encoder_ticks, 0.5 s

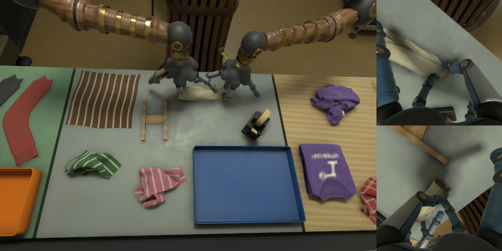R joints 52 61 -124 125 48 -77 -85, 415 -95 57, 0 9 -100, -98 18 1, 0, tips 0 3 170, 139 0 161, -1 20 179, -140 0 160. L joints 65 49 -127 123 37 -84 64, 396 105 19, 2 -9 -100, -98 17 -3, 26, tips 0 23 178, 146 0 157, 0 -23 179, -146 0 157. Torso joints 478. Base. Camera 890 -125 800, -37 7 -93, 1 100 7
2640,2747,638,3467,2589,1166,1077,0,0,3,170,139,0,161,-1,20,179,-140,0,160,2783,2607,601,3451,2472,1096,2771,26,0,23,178,146,0,157,0,-23,179,-146,0,157,478,0,0,2048

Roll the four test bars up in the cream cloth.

2640,2747,638,3467,2589,1166,1077,0,0,11,164,140,0,160,0,7,172,-140,-1,161,2781,2605,603,3444,2484,1095,2766,17,0,18,178,146,0,158,0,-17,179,-146,0,158,478,0,0,2048
